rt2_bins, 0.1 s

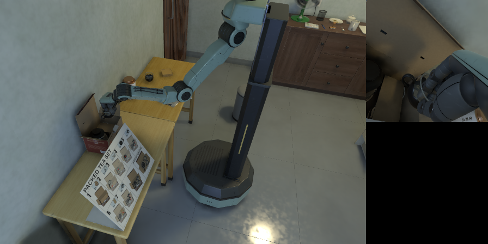R 649 388 916, 6 -20 -98, 97 -21 10, 0, tips 20 46 148, 29 64 150, 8 65 150, -14 51 68. Base. Camera -54 1312 1881, 20 -70 -68, -95 -31 4

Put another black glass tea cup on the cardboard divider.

0 129 130 125 128 127 126 255 128 128 128 128 128 128 128 128 128 128 128 128 128 128 128
